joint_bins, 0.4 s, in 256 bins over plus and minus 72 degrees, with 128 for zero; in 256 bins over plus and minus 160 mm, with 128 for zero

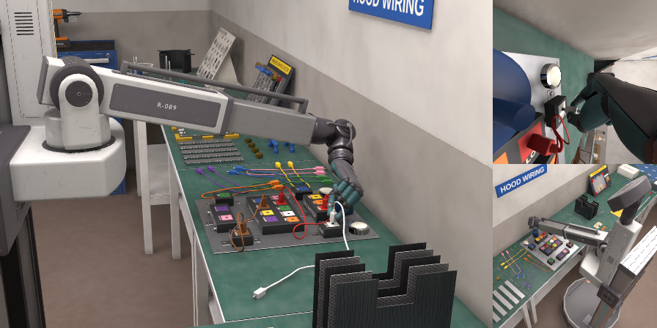R joints -13 75 218 -49 -100 61, 655 -13 57, -58 -34 -74, 50 -87 1, 0, tips 14 37 121, 16 60 122, 7 33 72, -8 29 65, -17 31 58. Torso joints 698. Base. Camera 225 -1384 678, 14 93 -33, 99 -15 0

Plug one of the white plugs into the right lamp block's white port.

128 128 129 128 128 128 0 129 131 126 128 122 126 128 128 127 128 128 128 128 128 128 128 128 128 128
